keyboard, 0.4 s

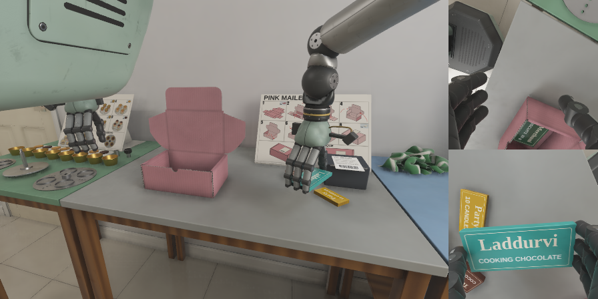R 217 247 530, 1 100 1, -73 1 -69, 125, tips 0 -77 144, 23 66 146, 0 66 146, -23 66 146. L -382 171 625, 10 99 -3, -9 4 100, 85, tips 0 52 145, 23 -50 147, 0 -51 147, -23 -51 147. Base. Camera 1121, -1 31 95, 100 2 0

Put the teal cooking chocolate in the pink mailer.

R> a88 r22 w36 e18 x15 L> x1
